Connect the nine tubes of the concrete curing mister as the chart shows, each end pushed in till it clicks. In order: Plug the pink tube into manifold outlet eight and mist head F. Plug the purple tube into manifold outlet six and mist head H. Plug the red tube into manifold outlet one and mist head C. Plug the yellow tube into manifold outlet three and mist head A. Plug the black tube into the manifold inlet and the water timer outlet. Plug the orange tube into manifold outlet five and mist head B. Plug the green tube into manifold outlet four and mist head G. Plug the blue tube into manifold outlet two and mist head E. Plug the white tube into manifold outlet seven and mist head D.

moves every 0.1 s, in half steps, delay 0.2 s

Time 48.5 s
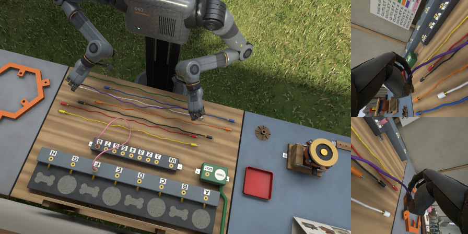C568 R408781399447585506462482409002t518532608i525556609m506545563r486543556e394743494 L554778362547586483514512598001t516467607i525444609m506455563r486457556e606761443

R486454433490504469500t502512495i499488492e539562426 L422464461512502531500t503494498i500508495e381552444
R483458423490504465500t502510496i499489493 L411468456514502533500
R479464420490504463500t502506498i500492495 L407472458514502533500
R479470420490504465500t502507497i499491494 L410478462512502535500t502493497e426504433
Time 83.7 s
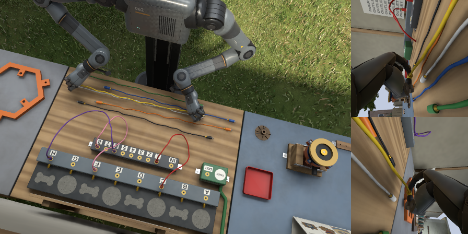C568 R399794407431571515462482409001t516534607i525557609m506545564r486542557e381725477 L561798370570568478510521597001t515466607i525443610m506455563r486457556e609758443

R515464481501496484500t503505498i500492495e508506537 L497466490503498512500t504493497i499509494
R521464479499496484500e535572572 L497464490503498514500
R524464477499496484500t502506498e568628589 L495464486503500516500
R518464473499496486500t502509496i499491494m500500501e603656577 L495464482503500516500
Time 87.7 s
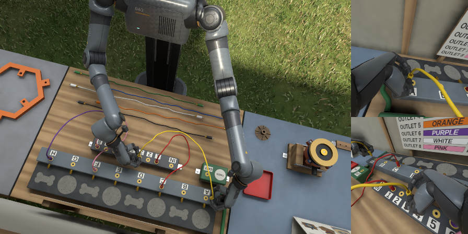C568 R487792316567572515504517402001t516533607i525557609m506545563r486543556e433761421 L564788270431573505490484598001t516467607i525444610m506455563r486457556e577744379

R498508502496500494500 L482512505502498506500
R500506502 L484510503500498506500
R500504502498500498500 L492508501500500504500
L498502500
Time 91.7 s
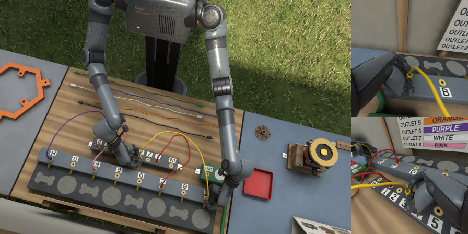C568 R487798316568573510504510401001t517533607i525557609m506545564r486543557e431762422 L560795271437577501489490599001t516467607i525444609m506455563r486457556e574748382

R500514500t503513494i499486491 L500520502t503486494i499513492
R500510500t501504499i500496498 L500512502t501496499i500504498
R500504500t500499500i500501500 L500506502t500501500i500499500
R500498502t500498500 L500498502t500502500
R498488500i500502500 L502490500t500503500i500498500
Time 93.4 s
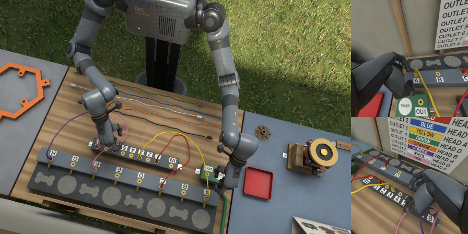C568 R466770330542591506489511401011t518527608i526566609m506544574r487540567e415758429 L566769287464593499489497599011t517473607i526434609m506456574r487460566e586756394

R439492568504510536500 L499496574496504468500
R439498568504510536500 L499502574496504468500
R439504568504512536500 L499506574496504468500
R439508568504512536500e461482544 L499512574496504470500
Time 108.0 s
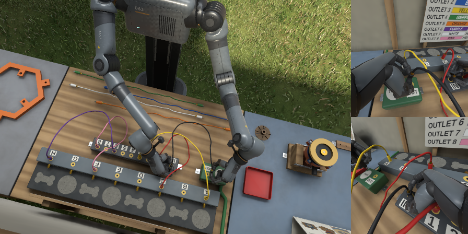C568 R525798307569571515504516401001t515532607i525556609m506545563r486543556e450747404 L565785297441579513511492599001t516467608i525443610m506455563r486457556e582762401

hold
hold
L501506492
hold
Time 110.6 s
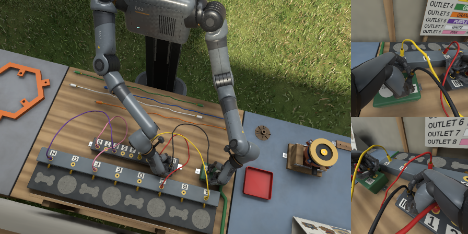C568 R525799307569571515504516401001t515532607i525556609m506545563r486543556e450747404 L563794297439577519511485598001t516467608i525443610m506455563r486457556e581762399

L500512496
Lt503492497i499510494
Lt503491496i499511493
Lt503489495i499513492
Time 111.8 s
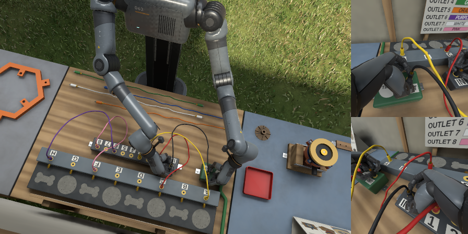C568 R525798307569571514504516401001t515533607i525556609m506545563r486543556e450747404 L563796297443580517511487599001t518467608i525443609m506455563r486457556e581763400

L504516496
L504516496
L504518496
L504520496
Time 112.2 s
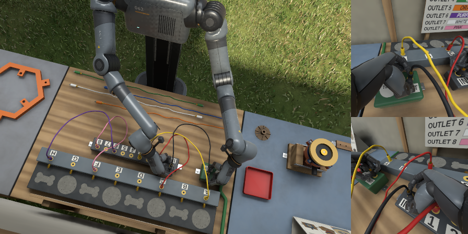C568 R525798307569571514504516401001t515533607i525556609m506545563r486543556e450747404 L564797297445582515510488599002t518467608i525443609m506455563r486457556e581763401

L504518496
L502514496
L502514496500500496500
L502516496499500492500t502481490i498517488
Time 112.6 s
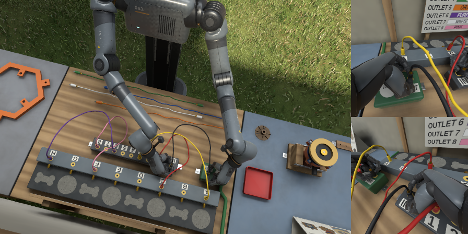C568 R525798307569571514504516401001t515533607i525556609m506545563r486543556e450747404 L564797297445582515510488599002t518468608i525444608m506455563r486457556e581763400

L502518496499500490500
L504518496499500490500
L504518496499500492500
hold
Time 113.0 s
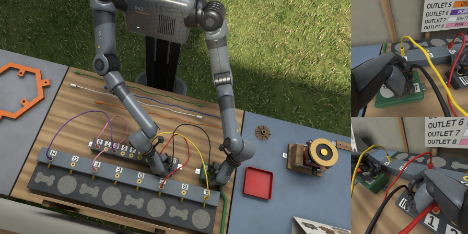C568 R525798307569571514504516401001t515533607i525556609m506545563r486543556e450747404 L564797297448584514509489599002t518468608i525444608m506455563r486457556e581763401

hold
L504512496
L502508498
L502504498
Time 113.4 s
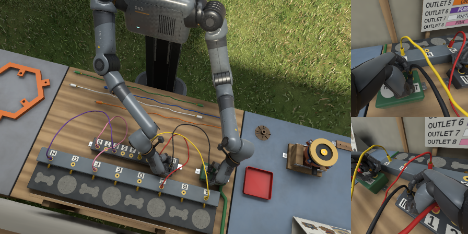C568 R525798307569571514504516401001t515533607i525556609m506545563r486543556e450747404 L564797297451586513509490599002t518468608i525444608m506455563r486457556e581764402

L502502498
L504502498
L504504500
hold
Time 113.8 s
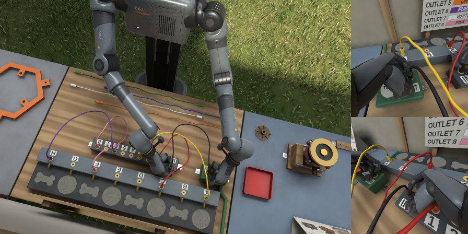C568 R525799307569571515504516401001t516533606i525556609m506545563r486543556e450747404 L564797297451586513509490599002t517467608i525443609m506455563r486457556e581764402

L504508498
L506510498
L506512498
L506514498
L506516498
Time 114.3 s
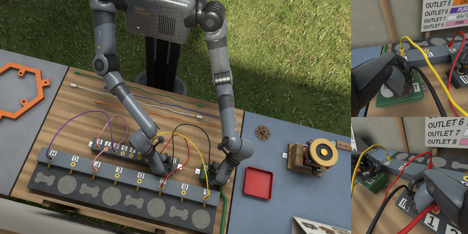C568 R525799307569571515504516401001t516533606i525556609m506545563r486543556e450747404 L564797297451586513509490599001t517467608i525443609m506455563r486457556e581764402

L506520498
L506522498
L504524498
hold
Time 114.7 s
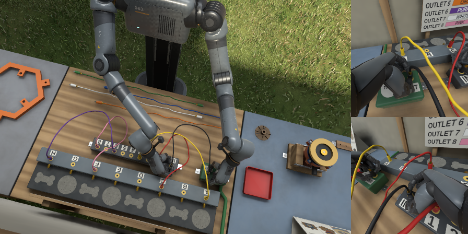C568 R525799307569571514504516401001t516533607i525556609m506545563r486543556e450747404 L564797297451586513509491599001t517467608i525443609m506455563r486457556e581764402

hold
Lt503482491i499517489
L502516500t501491496i499508495
L502512498t500501500i500501500
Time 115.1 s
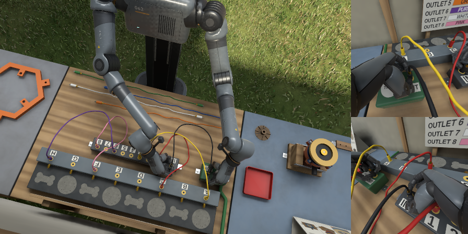C568 R525799307569571514504516401001t516533607i525556609m506545563r486543556e450747404 L564797297451586512509491599002t517467608i525443609m506455563r486457556e581764402

L502508498i500499500
L502504498t500502500i500498500
L500496496t500502500i500497500
L500486496t500504500i500497500
L498474496t500504500i500494500m500501505r500502504
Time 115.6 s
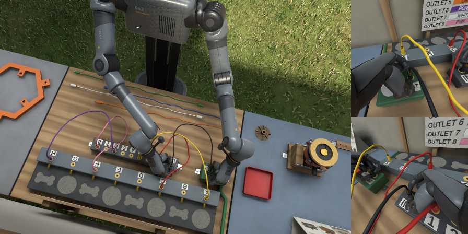C568 R525799307569571515504516401001t516533606i525556609m506545563r486543556e450747404 L564797297451586513509490599004t517469607i525441609m506455563r486457556e581764402

L498468496t500502500m500502507r500503506
L500474494i500497500m500502507r500502507
L500484494m500500506r500501506
Lm500499504r500500504
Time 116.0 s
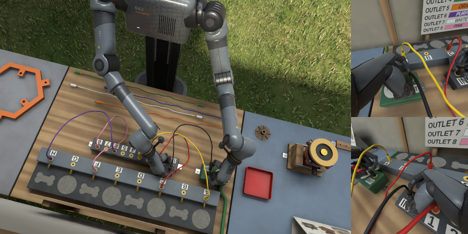C568 R525799307569571515504516401001t516533606i525556609m506545563r486543556e450747404 L564792297451586513509490599010t517473607i525436609m506456568r487459560e581764402

L500502496m500499503r500500503
hold
Lm500500501
Lt500498500i500502500
L500502498t500495500i499505500
L502500500
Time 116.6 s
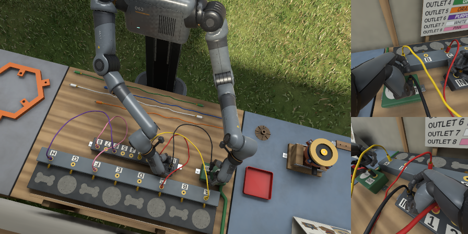C568 R525799307569571515504516401001t516533606i525556609m506545563r486543556e450747404 L564789297451586513509490599010t517472607i526436609m506456574r487459566e582763401

Li499505500
Li499505500
L500502496t500499500i499505500
Lt500498500i499505500
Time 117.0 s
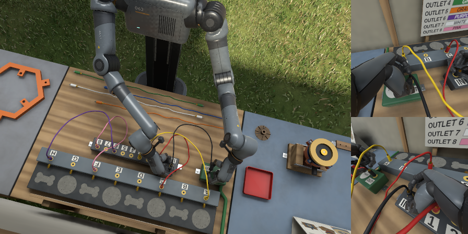C568 R525799307569571515504516401001t516533606i525556609m506545563r486543556e450747404 L564789298451586513509490599003t517468607i525440609m506456575r487459566e582763402

L500504496t500496500i499505500
Lt500496500
L500508496t500496500i500499500
L500510494t500495500i500499500
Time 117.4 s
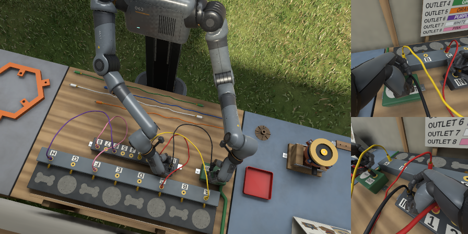C568 R525799307569571515504516401001t516533606i525556609m506545563r486543556e450747404 L564789298451586513509490599000t517466608i525447609m506456575r487459566e582763402

L498514494
L498514494t500500499
L498516494t501494496i499508495m500500499r500500499
L496518494t502487493i499514491m500500497r500500497
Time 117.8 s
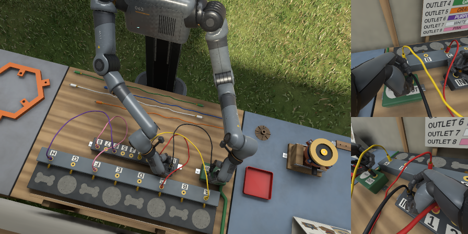C568 R525799307569571514504516401001t516533606i525556609m506545563r486543556e450747404 L564789297451586513509490599000t517463608i525445609m506456575r487459566e582763402

L498522496t503481490i498519487
L500528498t503481490m500500497r500500497
L500534498m500500497r500500497
L500536498m500500497
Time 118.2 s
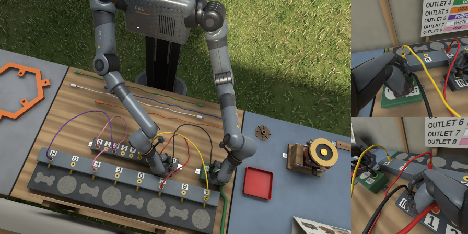C568 R525799307569571514504516401001t516533606i525556609m506545563r486543556e450747404 L564790297451586513509491599000t517463607i525445609m506456573r487459565e582763401

L500534498m500500497r500500497
L500536498
Lm500500497r500500497
hold
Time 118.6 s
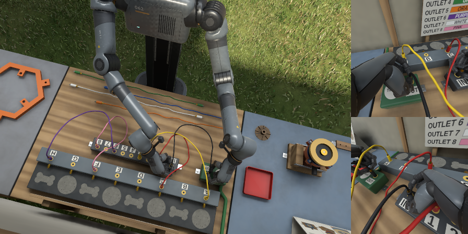C568 R525798307569571514504516401001t516533607i525557609m506545563r486543556e450747404 L564791297451586512509491599000t517464607i525446609m506456569r487459561e582763402

hold
R498518498t504515493i499485490m500500501r500499501 L500526498t503483492i499516489m500500499
R498510500t503507497i500494495m500499505r500498504 L500518498t502493497i500505495m500500503r500500503
R498504500t502497500i501505499m500501507r500498509 L500510496t501504500i501493499m500501507r500500507
R498498500t502493501i501508499m500499509r500499507 L500502496t500509502i501489500m500501508r500500507
R496488498t501492502i501509500m500499507r500501505 L500490496t500510502i501487501m500500506r500500506
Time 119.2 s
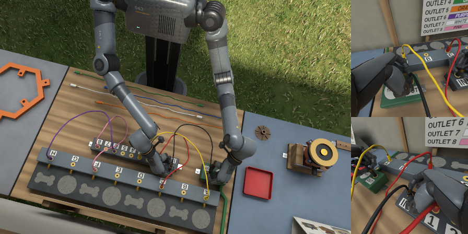C568 R525798307569571515504516401001t516534607i525557609m506545564r486542557e449747404 L564791297451586512509491599000t517464607i525446609m506456566r487459558e582763402

R494476498r500500504 L504480498t500508501i501493501m500499503
R486458501t500498500i500502500m500500502 L510468501t500502499i500498500
R482442505r500499501 L514458501
R467428514500502504500t500501500e444494504 L520446505498500494500t500499500i500501500
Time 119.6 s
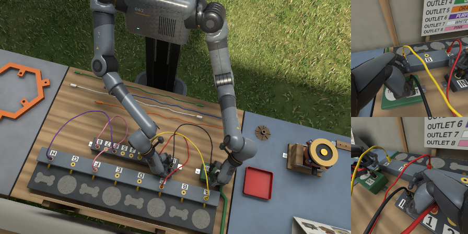C568 R524796307568571515504517402012t517526608i526566609m506543574r487541565e447747404 L564789296451586514509489599012t517473608i526434609m506457574r487460567e582763401

R452422525499502512500 L523440514497498486500
R441426540501504522500 L524442526495498480500
R434436554500508530500 L522450537496498476500
R430450564500508536500 L523462546494498474500
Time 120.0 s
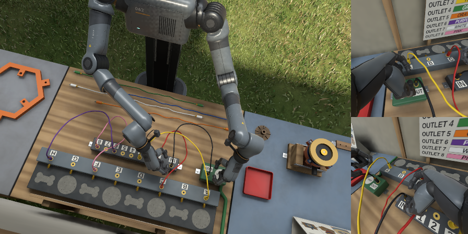C568 R517782310565574514501517401012t517527608i526566608m506544575r487540567e436746405 L569778297456589512508490599011t517473608i526434609m506456575r487460567e585761400

R429462568502508536500 L523472554494498474500e518516539
R429472570502508536500 L520480557494496474500
R427480573502508538500 L520488559494496474500
R427486575502508538500e444482524 L520496559494498472500
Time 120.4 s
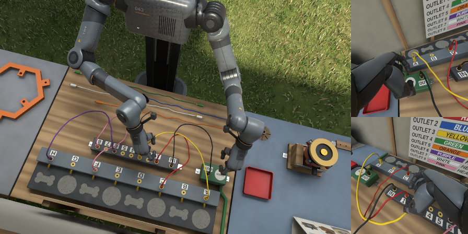C568 R501771322547588509491515402011t517527608i526566608m506544575r487540567e422745410 L575770306473596507504494600011t517473608i526435609m506456575r487460567e590762407

R427492575502508536500 L522500562496498472500
R427498573502508536500 L522506562496498474500
R427502573502508538500 L520512561494498474500
R427506575502508538500 L520516559494498474500
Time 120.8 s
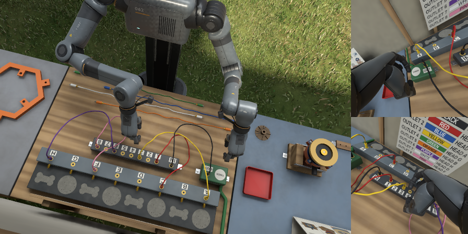C568 R485767338522597506480511403011t517527608i526566608m506544575r487540567e410743416 L580768319494600501501499600011t517473608i526435609m506456575r487460567e594765419

R427510575502508538500 L520518557494496474500
R429516574504508538500e462482530 L518524555494496474500
R429520574502508538500 L519530553494496474500
R427524571502510538500 L519534551494498472500
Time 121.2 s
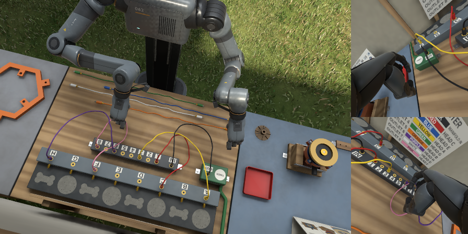C568 R468768354496600505472504404011t517527608i526566608m506544575r487540567e401741423 L586771332514599496499504600011t517473608i526435609m506456575r487460567e598767434

R429530572502510538500 L519536549494498472500
R429536570502510538500 L517542545494496474500
R434544566502508538500e473468518 L515546541494496474500
R442550558502508534500e473422480 L514546535496496476500
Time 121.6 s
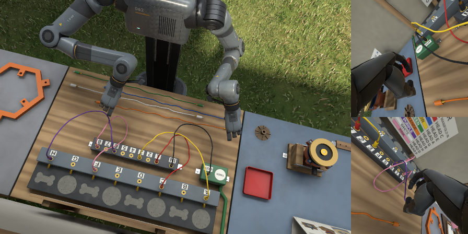C568 R452773369470595506465495406011t517527608i526566608m506544575r487540567e394738431 L590778343535593492498510600011t517473608i526435609m506456575r487460567e600765451

R451552549502508530500e488392441 L512546529495496478500
R455554539502508524500e502412442 L511548523495498482500
R462556530e501462478 L509550521499500488500
R476554523e498502504 L505542516
